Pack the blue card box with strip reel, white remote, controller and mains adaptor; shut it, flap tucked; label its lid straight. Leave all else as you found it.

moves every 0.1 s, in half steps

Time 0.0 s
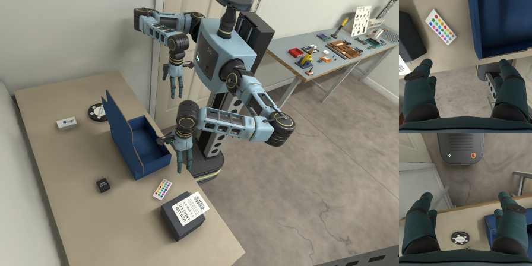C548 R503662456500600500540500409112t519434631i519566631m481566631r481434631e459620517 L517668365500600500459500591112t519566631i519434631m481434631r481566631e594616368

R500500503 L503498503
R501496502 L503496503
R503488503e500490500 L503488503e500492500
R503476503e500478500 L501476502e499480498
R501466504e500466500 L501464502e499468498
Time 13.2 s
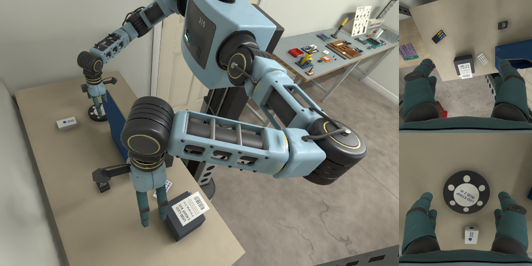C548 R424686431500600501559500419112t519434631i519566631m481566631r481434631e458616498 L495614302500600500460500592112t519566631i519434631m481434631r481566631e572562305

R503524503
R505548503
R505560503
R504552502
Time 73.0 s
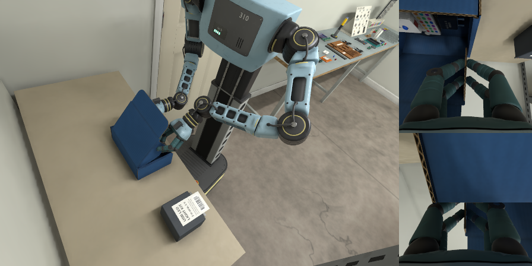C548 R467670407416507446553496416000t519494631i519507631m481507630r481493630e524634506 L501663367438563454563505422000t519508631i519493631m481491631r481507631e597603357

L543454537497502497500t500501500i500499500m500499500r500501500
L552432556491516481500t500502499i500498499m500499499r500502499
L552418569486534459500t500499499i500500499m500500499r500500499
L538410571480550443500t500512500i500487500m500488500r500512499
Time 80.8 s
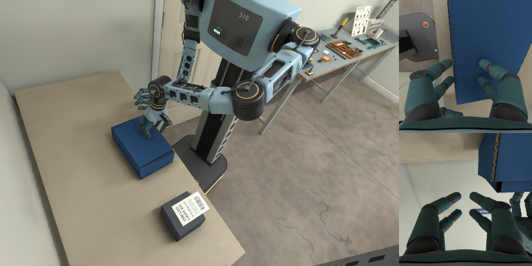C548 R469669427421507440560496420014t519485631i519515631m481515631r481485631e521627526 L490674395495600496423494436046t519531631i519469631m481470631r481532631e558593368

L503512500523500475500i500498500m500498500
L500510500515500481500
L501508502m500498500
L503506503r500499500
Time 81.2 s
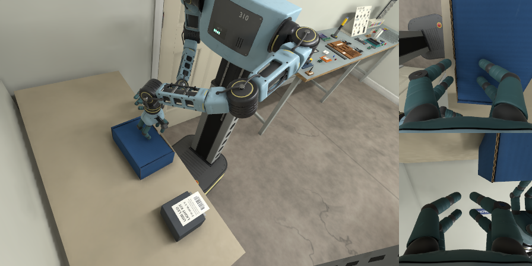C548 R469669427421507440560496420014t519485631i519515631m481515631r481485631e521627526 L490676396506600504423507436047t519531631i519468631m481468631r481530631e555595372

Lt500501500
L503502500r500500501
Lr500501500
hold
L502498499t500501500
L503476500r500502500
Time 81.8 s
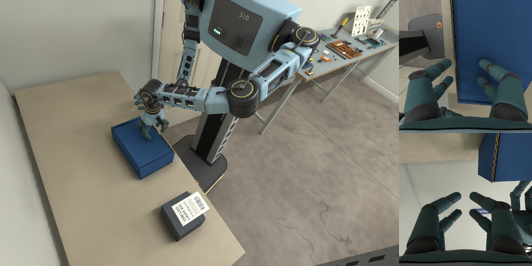C548 R469669428421507440560496420014t519485631i519515631m481515631r481485631e521627526 L490676396506600505423507436048t519532631i519468631m481468631r481531631e555595372

L503456497t500499500i500502500m500501500r500499500
L512452489498500504500t500499500i500501500r500500501
L527464476494502508500t500500501e531472460
L552480450489502515500t500496500i500507499m500507499r500493499
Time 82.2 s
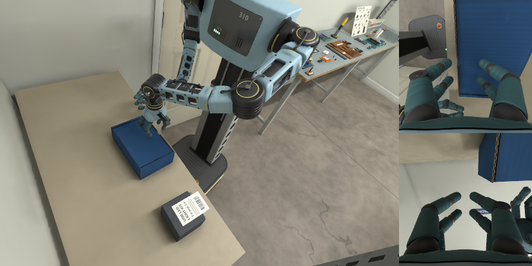C548 R469669428421507440560496420014t519485631i519515631m481515631r481485631e521627526 L491669394504600503423505436047t519531631i519468631m481468631r481531631e558591367

L574492424486502520500t500496500i500504500m500504500r500496500
L596500406481502527500t500495499i500508499m500507499r500492498
L606504396477502531500t500496500i500503500m500503500r500497500
L610506395474502534500i500505499m500504499r500495499
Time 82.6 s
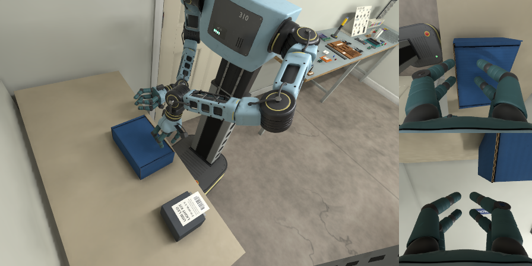C548 R469669427421507439560496420014t519485631i519515631m481515631r481485631e521627526 L506669378487599492423485438036t519527631i519475631m481474630r481525630e578587354

L609506397469504538500t500492499i500511498m500511498r500489498
L609506397464504544500t500496500i500504501m500503501r500497501
L610506398461504550500t500496500i500502501m500502501r500498501
L612506397458504553500i500500501m500500501r500500501
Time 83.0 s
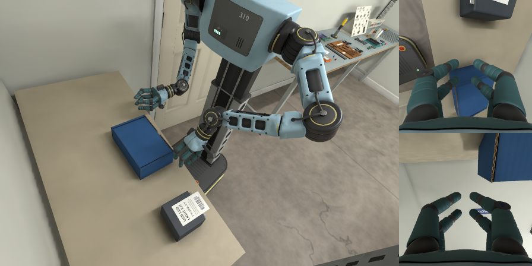C548 R470669427421507439560496420014t519485631i519515631m481515631r481485631e521627526 L522670360465591476429458444024t519521630i519481630m481480630r481519630e609585350

L613504398455504552500t500494499i500509498m500509498r500491498
L609504399460502546500t500498499i500503499m500503499r500497499
L601504406468502536500t500501501i500498501m500499501r500502501
L583506422479502524500t500503501i500495501
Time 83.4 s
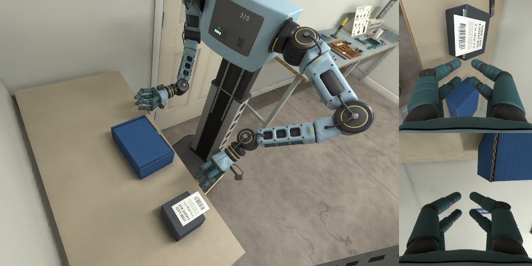C548 R470669427421507439560496420014t519485631i519515631m481515631r481485631e521627526 L540670341440567457446426460017t519518630i519485630m481484629r481515630e634584359

L561506442486502515500
L533504468
Lr500501500
L503498497
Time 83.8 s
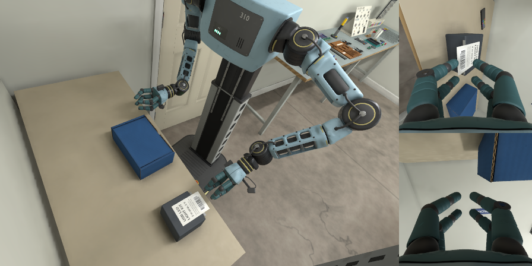C548 R470669427421507440560496420014t519485631i519515631m481515631r481485631e521627526 L550671331433558453453419466024t519520631i519480631m481480631r481520631e639583362

hold
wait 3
L497498503
L494500502
hold
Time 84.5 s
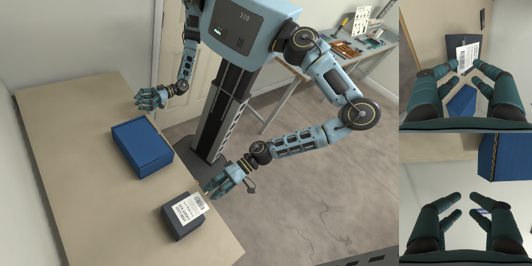C548 R470669427421507440560496420014t519485631i519515631m481515631r481485631e521627526 L550671331433558453453418466024t519520631i519480631m481480631r481520631e639583362

L497500503
hold
hold
L494514500
L490530498
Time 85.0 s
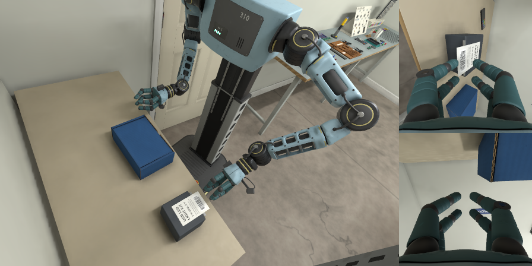C548 R470669427421507440560496420014t519485631i519515631m481515631r481485631e521627526 L549672330433558453453418466024t519520631i519480631m481480631r481520631e638584362

L486542496
L486542493e468526488
L484534490
L478522487
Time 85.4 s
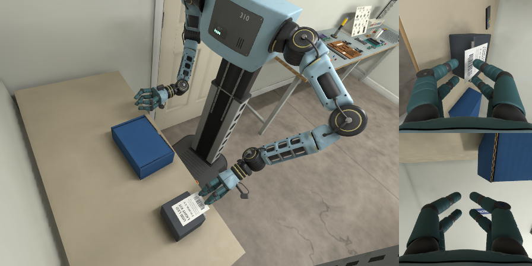C548 R470669427421507440560496420014t519485631i519515631m481515631r481485631e521627526 L546679329433558453453418466024t519520631i519480631m481480631r481520631e633589360

L478512487
L478504487
hold
L493500498
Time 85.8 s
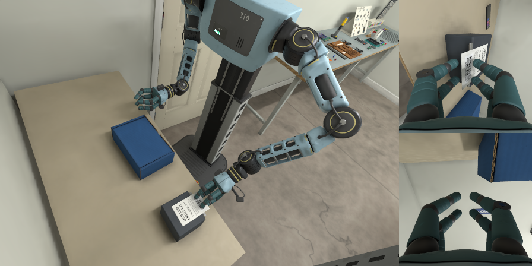C548 R470669427421507440560496420014t519485631i519515631m481515631r481485631e521627526 L543681326433558453453418466024t519520631i519480631m481480631r481520631e630591359

hold
Lt500495500i500504500m500505500r500495500
hold
Lt500495500i500504500m500505500r500495500
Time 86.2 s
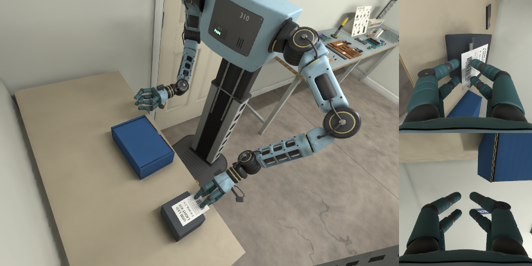C548 R470669427421507440560496420014t519485631i519515631m481515631r481485631e521627526 L543681326433558453453418466017t519516631i519483631m481484631r481516631e629591359

Lt500495500i500504500m500505500r500495500
Lt500495500i500504500m500505500r500495500
Lt500495500i500504500m500505500r500495500
Lt500495500i500504500m500505500r500495500
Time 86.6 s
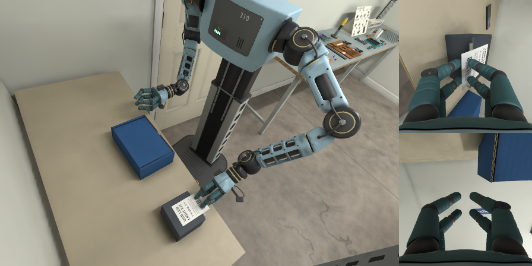C548 R470669427421507440560496420014t519485631i519515631m481515631r481485631e521627526 L543681326433558453453418466008t519511631i519487631m481489631r481511631e629591359

Lt500499500i500504500m500505500r500495500
Lt500501500i500504500m500505500r500499500
Li500504501m500505500
Li500504500m500500499r500500499
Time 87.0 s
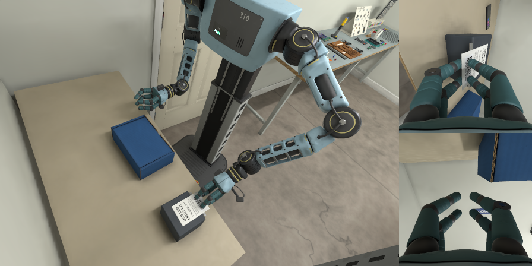C548 R470669427421507440560496420014t519485631i519515631m481515631r481485631e521627526 L543681326433558453453418466004t519512632i519491631m481493632r481511632e629591359

Li500505500
Lt500496498i500504498m500506497r500493497
Lt500492497i500509495m500513495r500487495
Lt500488495i500514492m500518492r500481492
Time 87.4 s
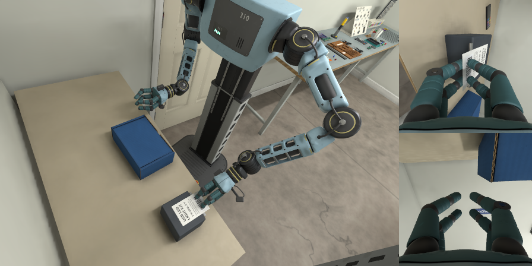C548 R470669427421507440560496420014t519485631i519515631m481515631r481485631e521627526 L543681326433558453453418466000t519510631i519495630m481495630r481510631e629591359

Lr500482492
hold
Li500511494
hold
hold
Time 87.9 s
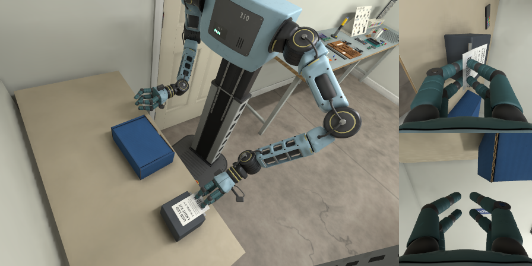C548 R470669427421507440560496420014t519485631i519515631m481515631r481485631e521627526 L543680326433557453453418467000t519509630i519495630m481496630r481509631e629591359

R475504517514498498500 L507480508
R450508531531498496500i500498500m500498500r500501500 L515456514
R426508543550494496500i500499500m500499500 L528438523
R416508550563490496500i500499500e533480519 L536428529
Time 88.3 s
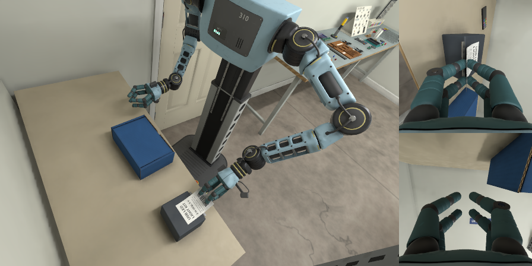C548 R462671431422518441561508421013t519485631i519514631m481514631r481485631e522625530 L545675328434558453453419466000t519508630i519496629m481497630r481508631e634587359

R413502544567486494500i500501500m500501500e506486516 L532432533
R419498529566482493500 L519440537
R425498515566476493500i500499500m500499500r500501500 L506446543
R429500501572470488500t500501500i500499500m500499500r500500501 L468454555498498501500
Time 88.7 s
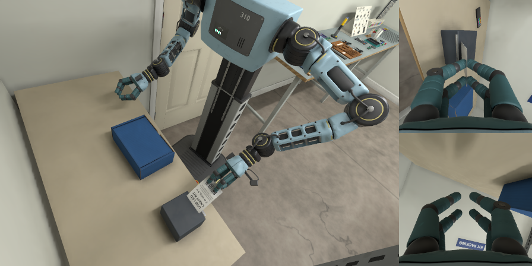C548 R448671437429544446569535437013t519485631i519515631m481515631r481486631e513622535 L550664334434558453453419466000t519508630i519496629m481497630r481508631e642579363

R430500490578464485500i500499500m500499500r500500501 L430460569
R441494472581456483500i500501500m500501500r500499500 L401466581500498500500
R453490459581450480500i500501500m500501500r500500499 L389470586500498500500
R475484445578446477500e372478402 L385472587500498500500e394550458
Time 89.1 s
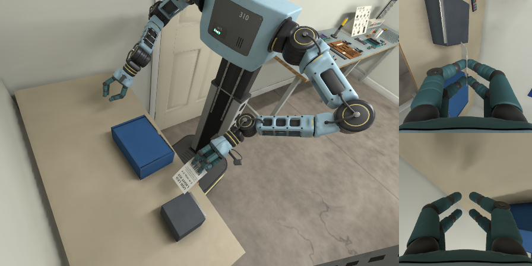C548 R437671433447573458584548477012t519486631i519514631m481514631r481485631e478615530 L535657348434558451454418466000t519508630i519496629m481497630r481508631e634584359

R497480433573442474500e410500382 L384476589500496500500e376554462
R523476424566438469500m500499500 L385484590e363558474
R545476418560434466500 L383494592e355564492
R567474412555434463500i500499500 L383502592500498500500i500509496r500483492e352564510
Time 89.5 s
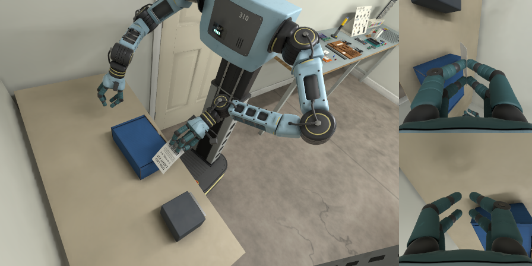C548 R440668419477596482590528534012t519486631i519515631m481514631r481486631e464616508 L511654365436558450454418465000t519508630i519496629m481497630r481508631e610595354

R580474412546436462500 L382506593500496500500e351560527
R577476424535448467500 L383506592
R563480445521464476500 L388508590501498502500
R540488470512480487500 L408510580501498502500
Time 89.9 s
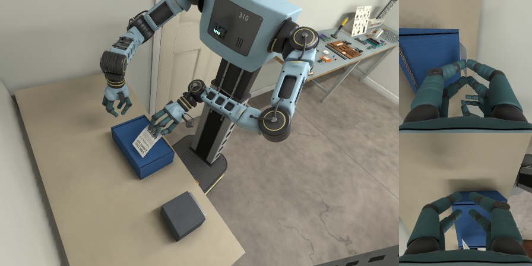C548 R453665406499600499578502562012t519486631i519514631m481514631r481486631e462616485 L490656381437558448455419464000t519508630i519496629m481497630r481508631e585605361

R519494489 L435518565
L471532546
L501546531498500501500
L517552522
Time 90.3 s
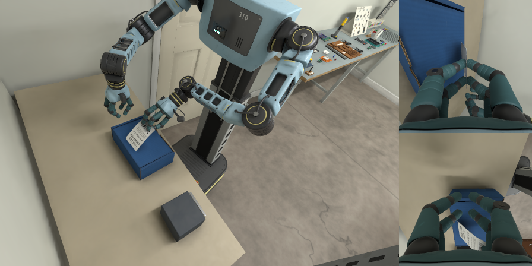C548 R454664406500600500577500564011t519486631i519514631m481514631r481486631e463615481 L485662390437558448455418464000t519508630i519496629m481497630r481508631e575610369

L523548517
L519532513
hold
hold
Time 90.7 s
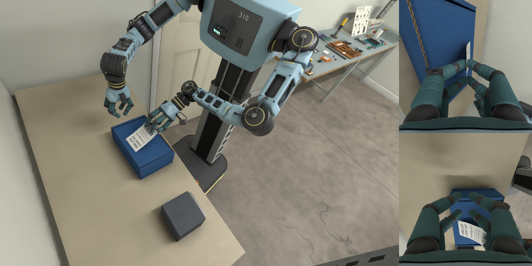C548 R454664406500600500577500564011t519486631i519514631m481514631r481486631e463615481 L488668392437557448456418464000t519508630i519496629m481497630r481508631e576613371

hold
R503498500
Lt500493497m500514492r500483491
L503500500
R503498500 L504500499
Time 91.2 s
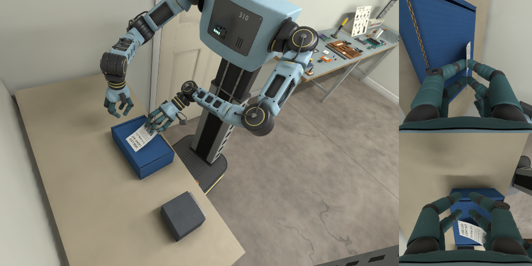C548 R454664406500600500577500564011t519486631i519514631m481514631r481486631e463615481 L488668392437557448455418464000t519508630i519496629m481497630r481508631e576613371

hold
hold
hold
R521504482 L503498500500504500500
R539508460 L503500500500506500500
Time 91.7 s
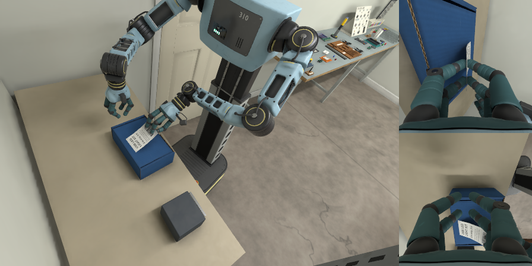C548 R455665405500600500577500564011t519486631i519514631m481514631r481486631e463616480 L488668391437558448455418464000t519508630i519496629m481497630r481508631e576613371

R559514437 L506512500
R570516425 L507526502
R573518423 L510534505
R571522427 L508534506
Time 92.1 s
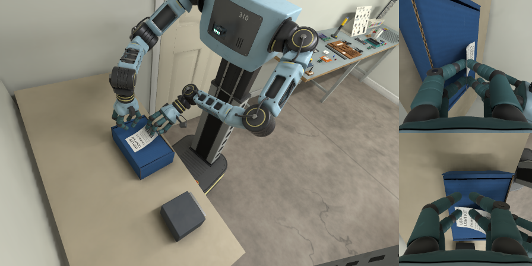C548 R466668392500600501577499564011t519486631i519514631m481514631r481486631e469616468 L489672391436557449455418465000t519508630i519496629m481497630r481508631e577614371

R556530443497500500500 L507522508
R538538461 L503510503i500508496m500515491
R521542479
R509538492 L500500500
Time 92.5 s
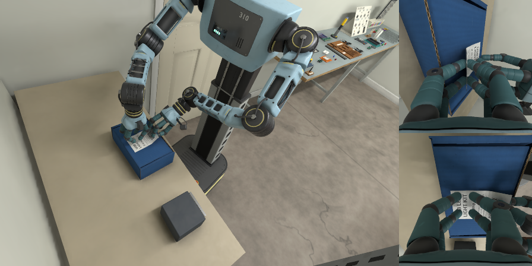C548 R473674383500600500577500564011t519486631i519514631m481514631r481486631e475616460 L489675392436557449455418465000t519508630i519496629m481497630r481508631e577615372

R503524500
Rm500501500 L500498500
hold
Ri500501500
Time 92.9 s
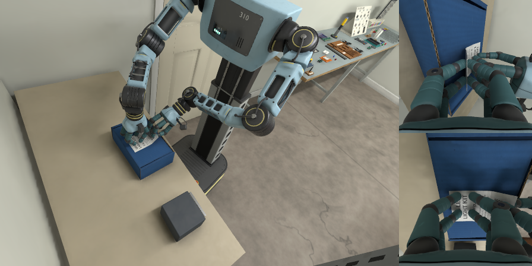C548 R474676383500600500577500564011t519486631i519513631m481513630r481486631e475616459 L489675392436558449454418465000t519508630i519496629m481497630r481508631e577615372

Rm500502501
Lt500495498i500506498m500512494r500487494
Rm500501500 Lt500498499i500502499m500504498r500495498
Rt500503499i500495498m500495498r500505498 L500498500t500501500i500499500m500499500r500501500
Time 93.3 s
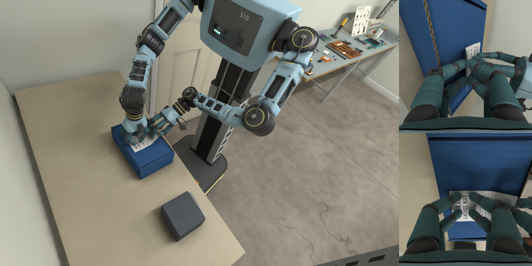C548 R474676383500600500577500564011t519486631i519514631m481513630r481486631e475616459 L489675392436558449454418465000t519508630i519495630m481497630r481508631e577615372

Rt500505498i500491497m500491497r500509497 Lt500503500i500497500m500497500r500503500
R503508503t500506498i500491497r500509497 Lt500505500i500495500m500495500r500505500
Ri500493498m500494498 L501498502t500509500i500489500m500487500r500508499
Rt500496503i500507503m500507503r500494503 Lt500506501i500491501m500486501r500506500
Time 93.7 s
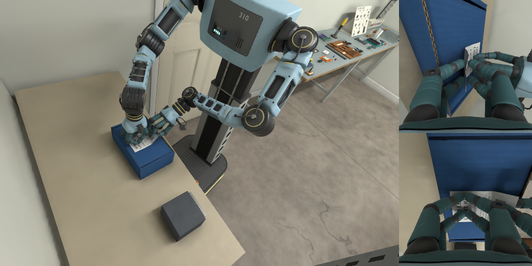C548 R473677383500600500577500564000t519491629i519506628m481507628r481493628e476616459 L489675392436558449454418465004t519512630i519492630m481493630r481512631e577615372

Rt500494503 Li500493501m500486501
Rt500493504 L501498502502500499500m500490500
Rt500493503r500494502 L501500502508500491500
Rt500492503i500504501m500504501r500494502 L501500502515502481500
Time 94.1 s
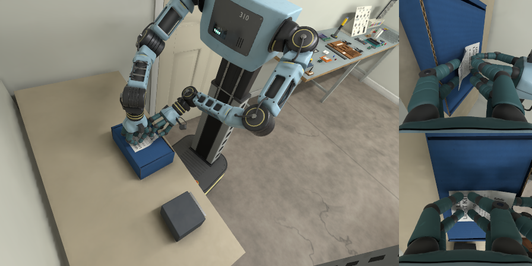C548 R474676383500600500577500564006t519489630i519512630m481512630r481489630e476616460 L489674392437559450453419464017t519517631i519484631m481482630r481516631e577614372

Ri500504501m500504501r500494502 L503500503523502475500m500494501
Rt499491503i500504501m500504501r500493502 L503498503526500469500
Ri500504501m500504501 L503498503529500466500
Rt499490503i500504501m500504501r500493502 L503496503529500466500m500496501
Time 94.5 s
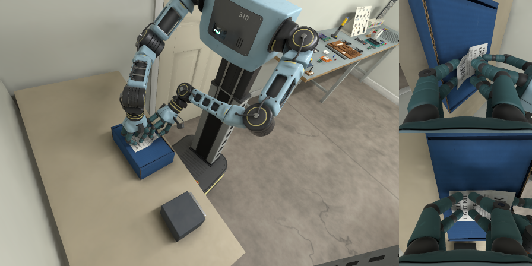C548 R474676383500600500577500564009t518488630i519513631m481513631r481488630e476616460 L489675392449576460440435453017t519517631i519483631m481481631r481516631e576611369

Rt500490503 L504496505528502468500
Ri500503501r500494502 L501496502524502473500m500500501
R498508501t500491503 L500498503518500479500m500504500
Ri500502501 L500498503514500485500t500501500m500505500
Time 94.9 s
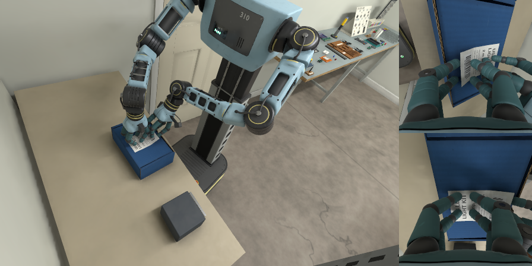C548 R474676383500600500577500564012t518486631i519515631m481514631r481485631e476616459 L490674393463589473431454445017t519516631i519483631m481479631r481516631e573609368

Lr500501500
Lt500502500
Rt500491502
Ri500501500
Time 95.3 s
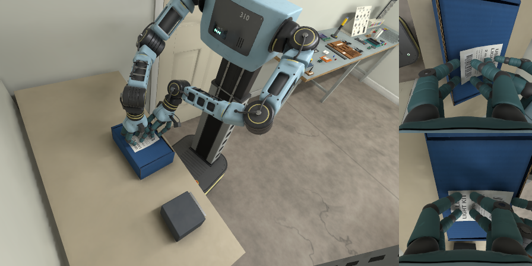C548 R474676383500600500577500564013t518486631i519515631m481515631r481485631e476616459 L491674393466591475429458443017t519516631i519483631m481483631r481517631e573608368

Rr500496501
Rm500501500 L501500502t499502501
Rt500493502r500497501 L516496512
Ri500500501 L534490523e514496488
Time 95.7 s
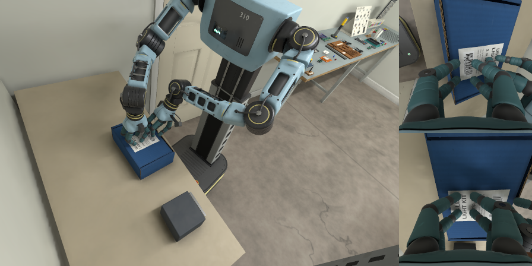C548 R474676383500600500577500564014t518485631i519515631m481515631r481485631e475616459 L491674394466591476429458443018t518518631i519483631m481483631r481517631e573608368

L552478510
R501508502 L563468487t501502500i500497500m500498500r500502500
R514508507t500494502m500499500 L571456454503492497500
R527506513i500499500r500498501 L576446428507482496500t501505500i500494500m500494500r500506500
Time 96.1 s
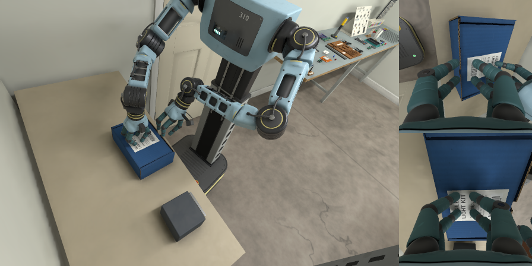C548 R475676383499600499577501564016t519482632i519515632m481515631r481483632e476617460 L503668391467591476430459441023t519520632i519481631m481481631r481519631e581605362

R541506520t500496502 L574438411516470494500t500506500i500493500m500493500r500507500
R546506526t500500501r500502500 L570436401520460493500t500504500i500495500m500495500
R549508529t500504500r500503499 L566434399523454493500t500508500i500491500m500491500r500509500
R545508530t500506499 L560436405523454493500t500505500i500495500m500495500r500505500
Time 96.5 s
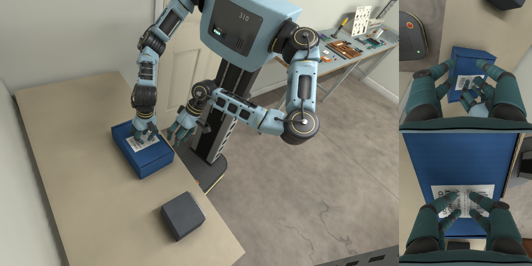C548 R482676387499600499577502564021t519476634i519514632m481515631r481484632e476620463 L516656373476595481445470422038t519527632i519473631m481473631r481527631e597598354

R542506530t500507499r500502499 L548446421520460493500t500508500i500492500m500492500r500508500
R538508528t499511498 L535460440514470495500
R526506520t499509498 L521476466507482496500
Rt499507498
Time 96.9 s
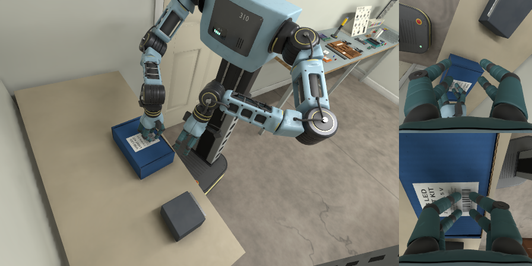C548 R488677390499600499577501564011t518486632i519514632m481515631r481485631e478622466 L522650364481597485459479411049t519533632i519468631m481468631r481533631e606592352

R504502507
hold
Rt500501499
Rt501498500
Rt501497501
L500500503
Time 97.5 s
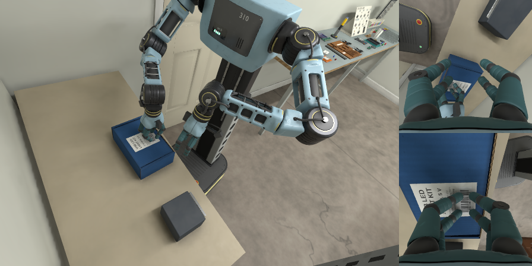C548 R489677391500600500577500564010t519488631i519514632m481515631r481486631e478622467 L522650363482597485459478411050t519533632i519467631m481467631r481533631e606592352

L498500504
Rt500498500
hold
Rt500498500 L500500503
hold
Rt500498501
